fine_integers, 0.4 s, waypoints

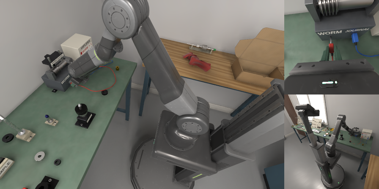R 714 -104 54, 60 1 -80, 1 -100 0, 15. Base. Camera 228 347 662, 10 -64 -76, -96 -27 10
71386,-10420,5410,-29767,-175,-9946,1491,0,0,0

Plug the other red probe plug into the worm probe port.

73974,-10347,5387,-29771,-183,-9953,0,9,-7,3
